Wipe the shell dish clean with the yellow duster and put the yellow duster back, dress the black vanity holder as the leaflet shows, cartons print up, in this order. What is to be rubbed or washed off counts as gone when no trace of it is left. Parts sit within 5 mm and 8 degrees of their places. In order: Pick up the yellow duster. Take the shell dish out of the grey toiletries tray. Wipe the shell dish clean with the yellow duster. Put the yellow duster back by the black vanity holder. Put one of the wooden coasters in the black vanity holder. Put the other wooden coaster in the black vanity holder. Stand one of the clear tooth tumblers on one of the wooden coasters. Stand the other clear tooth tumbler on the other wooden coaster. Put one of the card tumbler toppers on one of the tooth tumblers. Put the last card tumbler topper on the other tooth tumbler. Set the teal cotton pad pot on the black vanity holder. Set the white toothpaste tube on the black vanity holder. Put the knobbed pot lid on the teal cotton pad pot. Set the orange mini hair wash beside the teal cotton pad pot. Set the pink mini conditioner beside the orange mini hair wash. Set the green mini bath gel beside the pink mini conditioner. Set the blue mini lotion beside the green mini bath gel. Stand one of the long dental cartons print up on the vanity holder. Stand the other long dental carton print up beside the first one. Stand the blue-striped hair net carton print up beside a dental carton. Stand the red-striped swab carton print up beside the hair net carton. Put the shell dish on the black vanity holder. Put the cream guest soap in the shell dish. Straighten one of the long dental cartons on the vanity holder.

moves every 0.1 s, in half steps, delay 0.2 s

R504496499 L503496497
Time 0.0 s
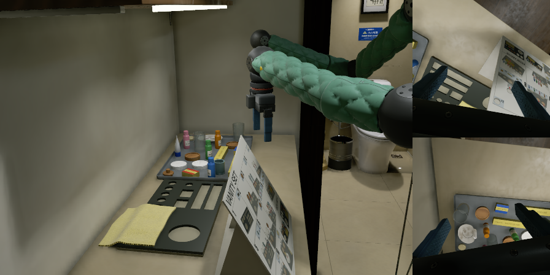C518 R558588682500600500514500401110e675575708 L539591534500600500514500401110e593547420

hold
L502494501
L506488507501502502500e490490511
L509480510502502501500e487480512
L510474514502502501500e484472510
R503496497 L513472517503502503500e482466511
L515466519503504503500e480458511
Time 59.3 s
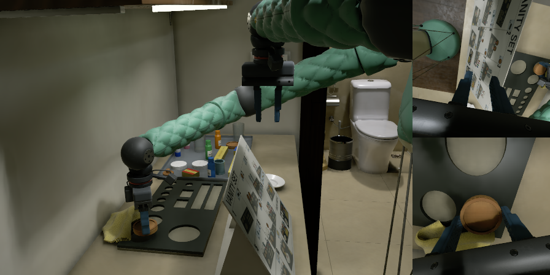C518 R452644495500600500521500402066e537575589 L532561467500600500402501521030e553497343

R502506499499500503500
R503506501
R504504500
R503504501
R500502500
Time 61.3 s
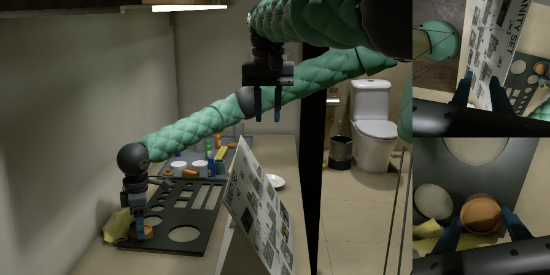C518 R448647495499600500521500402066e536576586 L532561467501600500402501521030e553497343

hold
R503502501
R503504501
R503504501
R503504501
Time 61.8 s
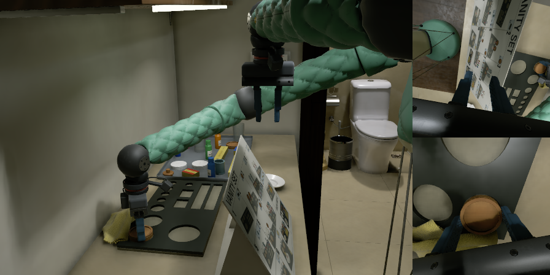C518 R448648495499600500521500402066e536577586 L532561467501600500402501521030e553497343

R503504501
R503502501
R503496501 L503498501
hold
hold
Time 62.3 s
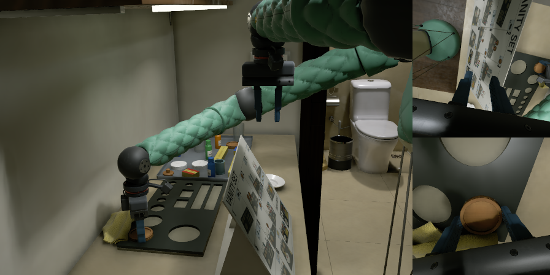C518 R448650495499600500521500402066e537578586 L533561467500600500402501521030e553497343

hold
hold
hold
R503496501500500500514
hold
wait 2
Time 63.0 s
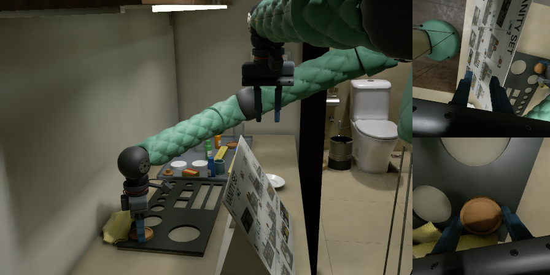C518 R448650495499600500521500402067e537578586 L533561467500600500402501521030e553497343

R501490502
R503476501
R503454503
R504432505
R507416514
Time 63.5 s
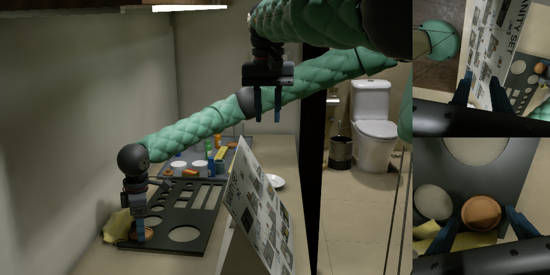C518 R448646495499600500521500402080e536577586 L532561467501600500402501521030e553497343

R515414529500498500500e494466524
R523426549500496500500
R530438568
R537460582499496498500
R541478592499494498500
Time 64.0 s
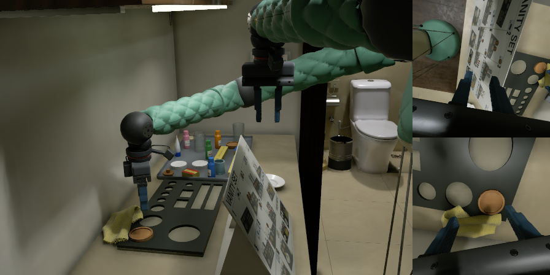C518 R451626503499600500522501402080e537569596 L533561467501600500402501521030e553497343

R543492597499494498500e537492570
R543496597500496500500
R545496596500496500500
R545498596501494497500
R543496597501494497500
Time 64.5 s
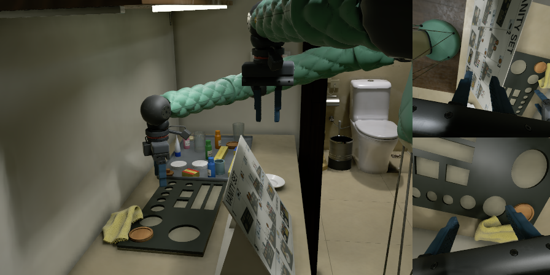C518 R462622529499600500526500404080e548565619 L532561467500600500402501521030e553497343

R544498595500496500500e551488562
R543498593500496500503e552484559
R544496595500494500500e553484555
R544496595500494500500
R543498593500496500500
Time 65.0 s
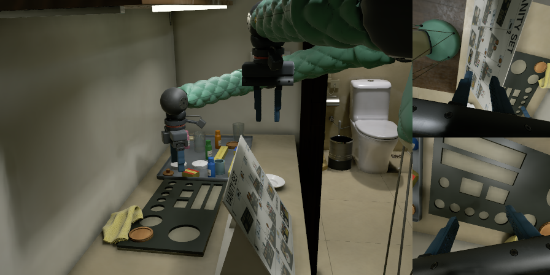C518 R473622556499600500531500405082e565561641 L533561467500600500402501521030e553498343

R543498591501496497500
R541496593501494497500
R544496595500494500500
R545496596500494500500e561470543
R544496595
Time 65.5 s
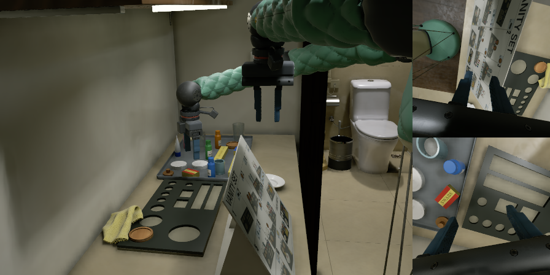C518 R484622583500600500536500407083e584556657 L532561467501600500402501521030e553498343

R543496593500496500500
R544496595500494500500
R544496595502494499500
R542496595502496499500
R545498596500496500500
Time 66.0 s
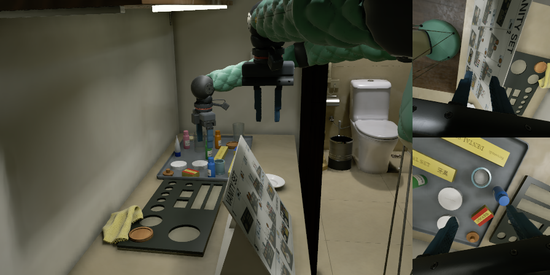C518 R496622609500600500541500409083e604547670 L533561467500600500402501521030e554498343

R545498596500494500500
R544496595500494500500
R543496593500496500503
R541494593500496500500
R543494597502494499500
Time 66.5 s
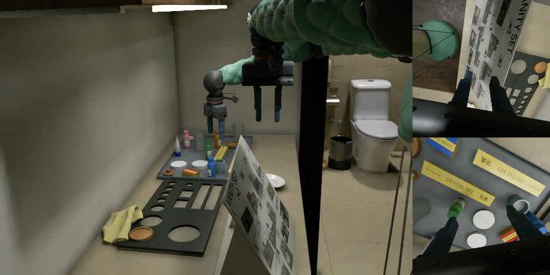C518 R507622636500600499545500411083e623537677 L533561467500600500402501521030e554498343

R544496595
R544498595500496500500
R543500593500494500500
R542508589
R538522580500496500500
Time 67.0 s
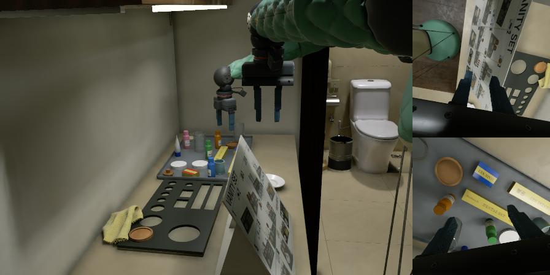C518 R519623666500600500550500413086e639526681 L533561467500600500402501521030e554498343

R532538567501496502500
R524554553503496501500
R516564532502498499500
R511566517
R507558508
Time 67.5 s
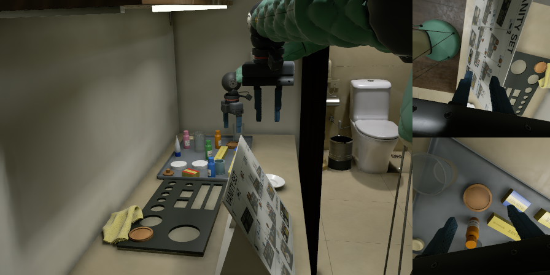C518 R526633682500600500553500415086e643524681 L533561467500600500402501521030e554498343

R504540500
R504522499
hold
hold
hold
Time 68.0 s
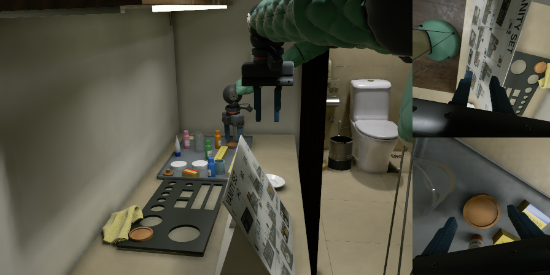C518 R527646684500600500553500415086e639529680 L532561467501600500402501521030e554498343

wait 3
R501496497
hold
hold
R503494497
hold
R501498497500500500495
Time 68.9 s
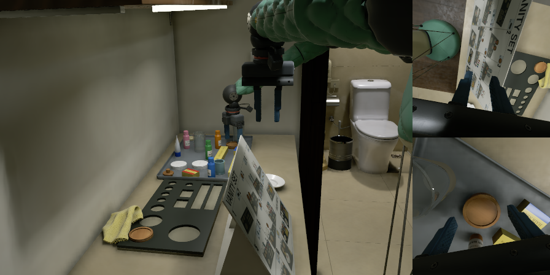C518 R527646684500600500553500415086e639529680 L532561467501600500402501521030e554498343

R501508497
R503518497500498500492
R503518497500498500495
R501514497
R501506497
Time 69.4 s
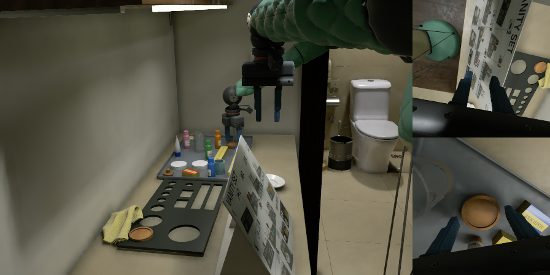C518 R527648684500600500553500415078e638530680 L532561467501600500402501521030e554498343

hold
R504496499501500502492
hold
R501496497500500500492
R501496497
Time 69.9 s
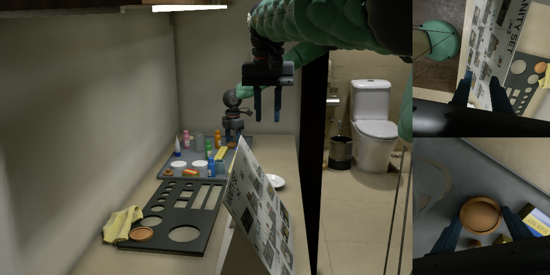C518 R527651683500600500553500415068e637531680 L532561467501600500402501521030e554498343

R501494497
R502482499
R502466499500500500492
R504442499
R503422497
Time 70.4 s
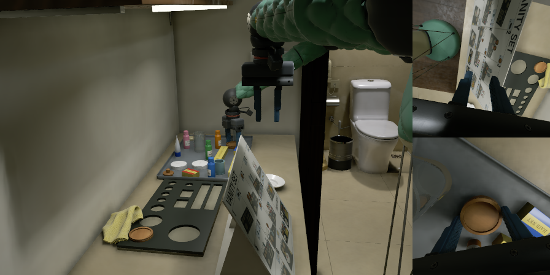C518 R527650683500600500553500415066e638530680 L532561467501600500402501521030e554498343

R502412493
R496410484
R491416469500502500500
R482426451
R474446435
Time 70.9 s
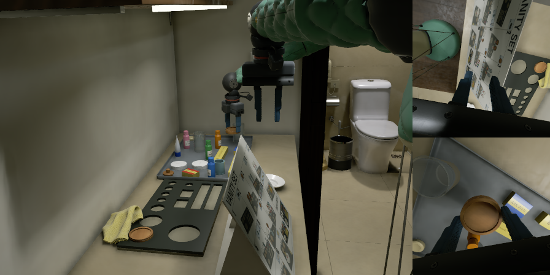C518 R527630682500600500553500415066e644523681 L533561467500600500402501521030e554498342

R467464418500502500500
R463484407
R461498401500502500500
R462504403e434544490
R462504403500502500500e434540489
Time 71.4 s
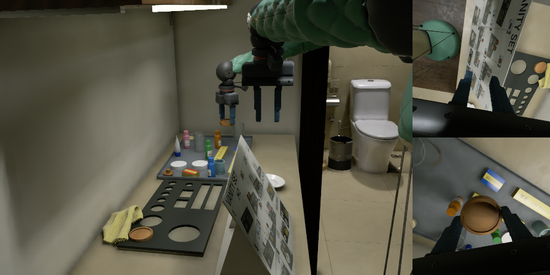C518 R519618663500600500552500415066e640525681 L532561467501600500402501521030e554498343

R461504401
R461506401500502500500
R461504401
R461506401498502501500
R463506403498504501500
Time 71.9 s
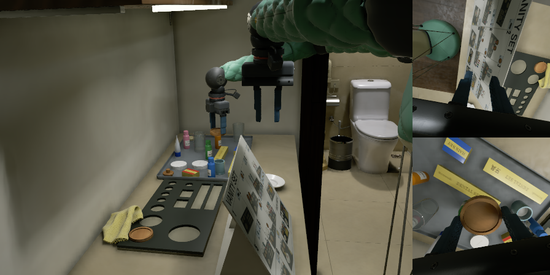C518 R507620637500600500550500413066e624535678 L532561467501600500402501521030e554498343

R463504401
R462504403501502502500e418540464
R461506401
R462504403500502500500
R462504403500502500500
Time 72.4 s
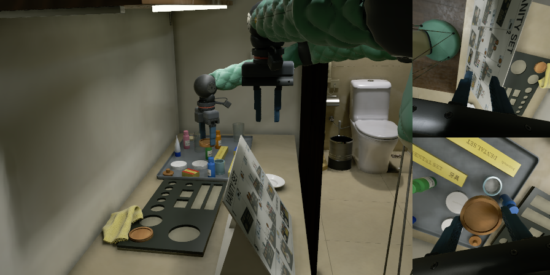C518 R496623610500600500548500412066e606546671 L532561467501600500402501521030e554498343

R462504403501502502500
R463506403500502500500
R462506405500502500500e418534441
R462506403501504502500e419532437
R462504403e422532433
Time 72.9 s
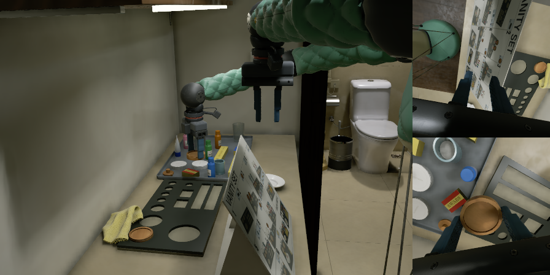C518 R485625584500600500546500411066e587556659 L532561467501600500402501521030e553498343

R463504403500502500500e422532429
R463504403500502500500e425530426
R462506403e426528421
R462504403501502502500e429528418
R461504401e432526415
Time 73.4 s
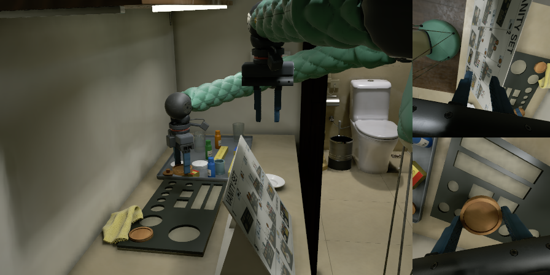C518 R474628557500600500544500410066e568563642 L532561467501600500402501521030e553498343

R462504403498502501500e433522412
R462506403498504501500e437520411
R464508405e439520405
R466512410501502502500e446518407
R475528434
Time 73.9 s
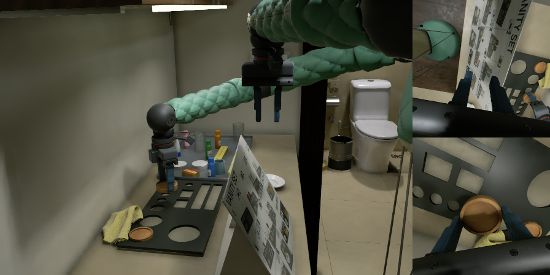C518 R463630531500600500542500409066e552568622 L532561467501600500402501521030e553498343

R485542459
R495540481
R500530496
R503514501
R503502501
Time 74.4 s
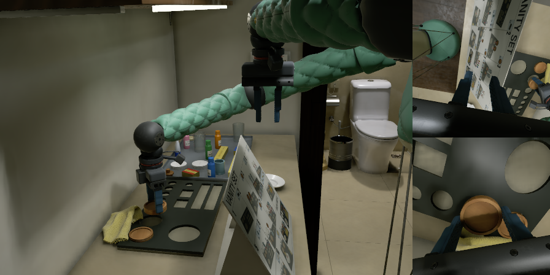C518 R457640515500600500541500409066e544574607 L532561467501600500402501521030e553497343

hold
hold
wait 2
R503498501
hold
hold
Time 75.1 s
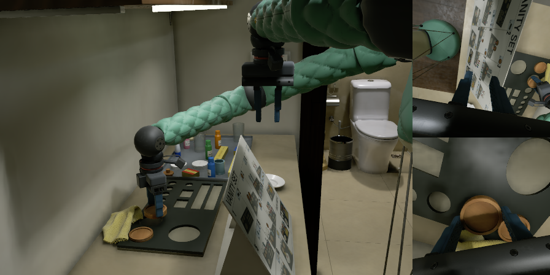C518 R457641515500600500541500409066e544574607 L532561467501600500402501521030e553497343

R503496501
hold
hold
R502500499
R502504499
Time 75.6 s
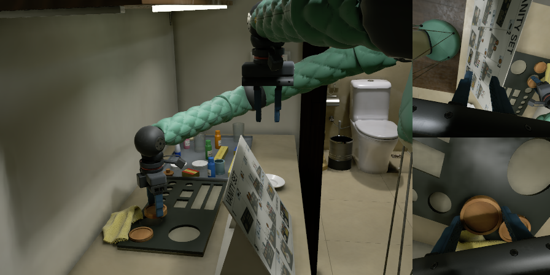C518 R457641515500600500541500409066e545574607 L532561467501600500402501521030e553497343

R502506499
R502506499
R504506500
R504506500
R502506499
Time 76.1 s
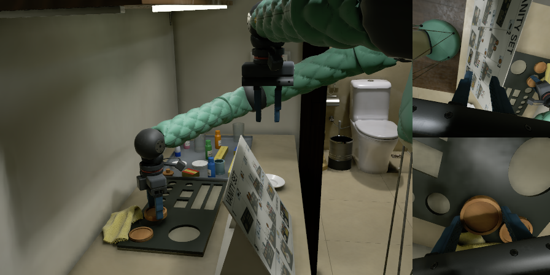C518 R457644515500600500541500409066e545575606 L532561467501600500402501521030e553497343

R502506499
R502506499
R503506501
R501504502
R498502501
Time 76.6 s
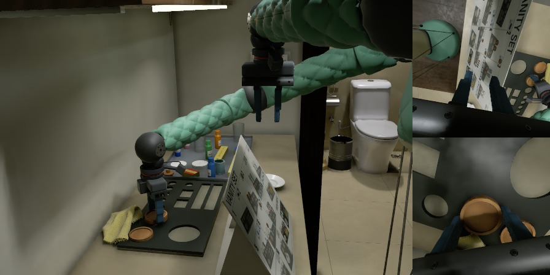C518 R457646515500600500541500409066e545577606 L532561467501600500402501521030e553497343

R496500500
R493498503
R491496504
R493496503
R493496503
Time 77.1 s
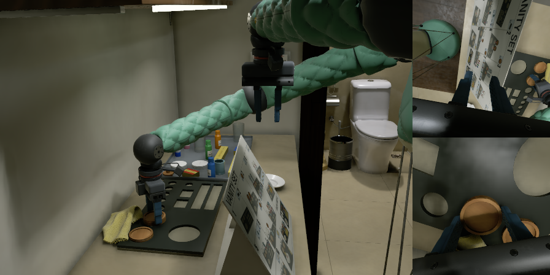C518 R455647516500600500541500409066e545577605 L532561467501600500402501521030e553497343

R493496503
R492496501
R490496502
hold
R504496499
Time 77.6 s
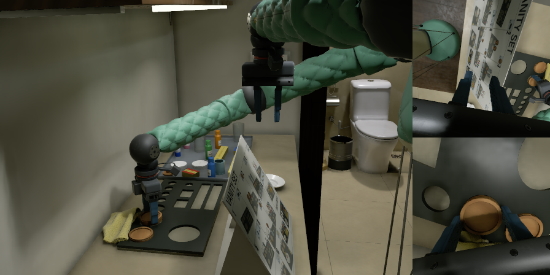C518 R452647516500600500541500409066e544577604 L532561467500600500402501521030e553497343

hold
R506496500
hold
R503500501
R502502499
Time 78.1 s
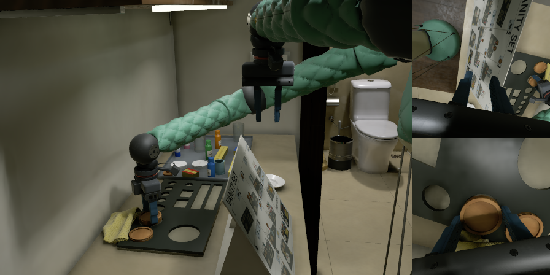C518 R452647516500600500541500409066e544577604 L532561467500600500402501521030e553497343

R502502499
R502502499
R502502499
R504504500e489500483
R504504500
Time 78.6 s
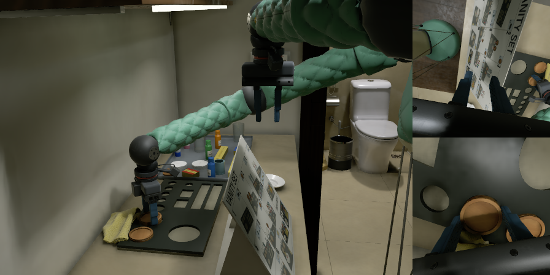C518 R452649516500600500541500409066e544577603 L532561467501600500402501521030e553497343

R503502501
R502502499
hold
R502496499
hold
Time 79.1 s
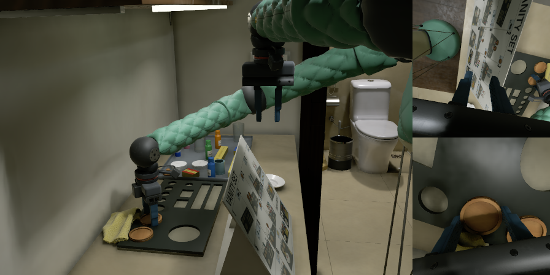C518 R452650516500600500541500409066e544577603 L533561467500600500402501521030e553497343

hold
hold
hold
hold
R503498501500500500510
R503498501500500500509
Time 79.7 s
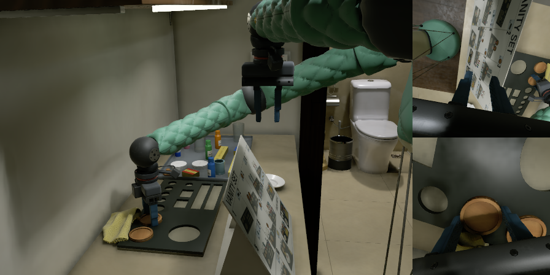C518 R452650516500600500541500409066e544577603 L532561467501600500402501521030e553497343

hold
R502496499
hold
R502486499
R503472501
R506456517
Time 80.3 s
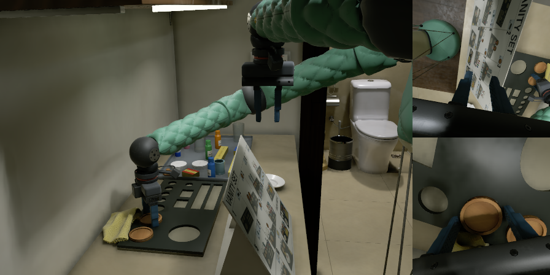C518 R452650516500600500541500409075e544577603 L532561467501600500402501521030e553497343

R513444540
R517450568
R522470588
R527482599e533486558
R527484601e534484558
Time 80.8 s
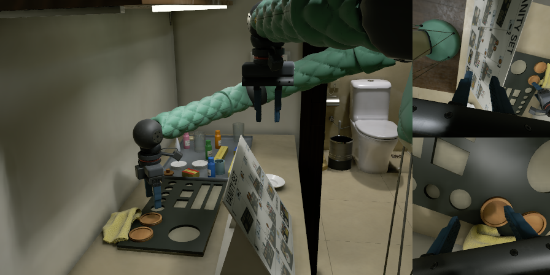C518 R455638527499600500541500409075e547572612 L533561467500600500402501521030e553497343

R524482604e536482557
R525484602
R526484599
R526484599501498497503
R526482599
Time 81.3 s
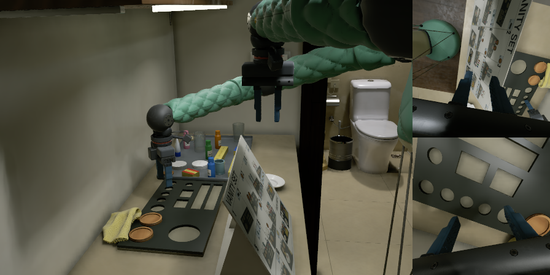C518 R461635555499600500541500409075e560567632 L532561467501600500402501521030e553497343

R526482597e540480543
R525484600500500500500e540476543
R525482600
R526482599
R526482597
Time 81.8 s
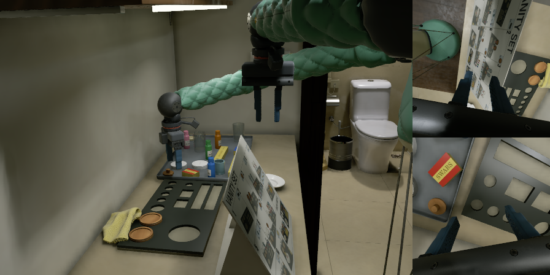C518 R467631584500600500542500409078e574560649 L533561467501600500402501521030e553498343

R526484597
R526484599500498500500
R526482599e538478526
R526482599e534476523
R526482599
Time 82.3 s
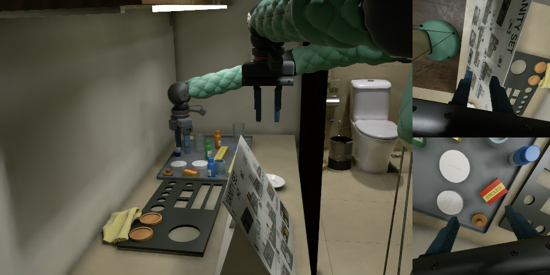C518 R474627612500600500543500410078e589554660 L532561467501600500402501521030e554498343

R527482601
R526482597
R524482598
R525484600
R526482599501498502503
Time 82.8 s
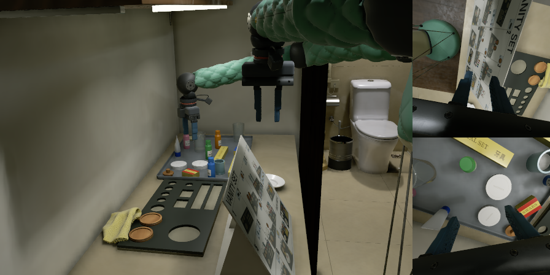C518 R480623640500600500543499410078e602547669 L533561467500600500402501521030e554498343

R526482599
R526484599e511488507
R523502585e501496502
R518526566502500499500e494510496
R512538538e482516492
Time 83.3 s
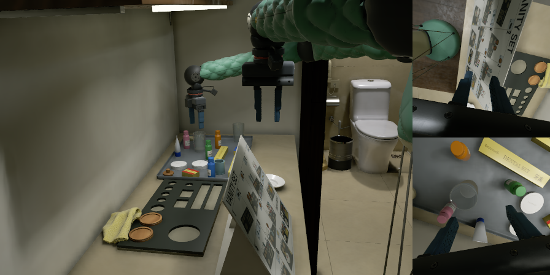C518 R487620668500600500544500410081e612541673 L533561467500600500402501521030e554498343

R505532513e481520490
R502518499e479518491
R504504499
hold
hold
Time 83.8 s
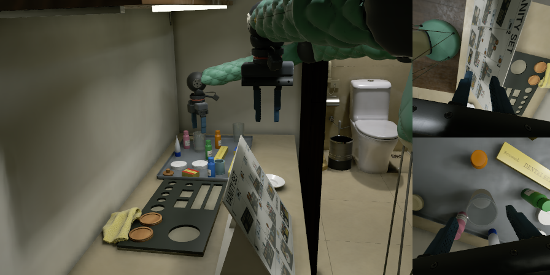C518 R488629675500600500544500410081e613542673 L532561467501600500402501521030e554498343

R503496497
hold
hold
R500496496
hold
hold
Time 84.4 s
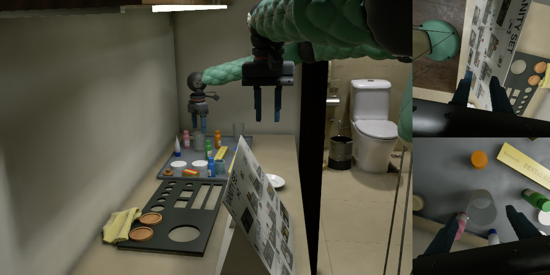C518 R488629675500600500544500410081e613542673 L532561467501600500402501521030e554498343

hold
R503506497500500500497
R503516497500500500492
R503526497
R502532499501500502492
